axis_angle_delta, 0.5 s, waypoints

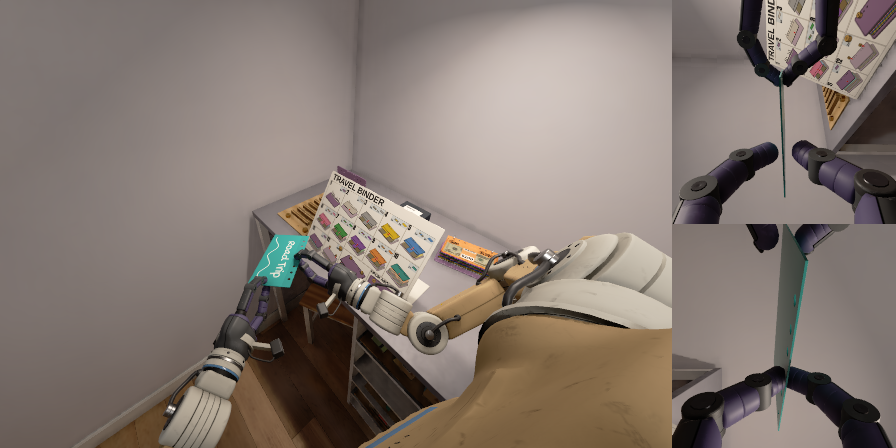R 447 -255 229, 96 27 3, -3 -3 100, 0, tips 0 -5 144, 0 6 145. L 430 -154 230, 65 -76 -5, -9 -1 -100, 10, tips 0 14 146, 0 -12 147. Base. Head -40 39. Camera 80 -58 670, 59 -50 -63, -65 -76 0

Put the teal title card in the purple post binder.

right position: 0.0 0.0 0.0; thumb: 0.0 2.6 -1.8; index: 0.0 -4.1 -3.3
left position: 0.3 -0.3 0.0; rotation: 0.93 -0.04 -0.37 0.1; gripper: 0.0; thumb: 0.0 -0.6 -0.1; index: 0.0 0.6 -0.1
head: 0.1 0.0
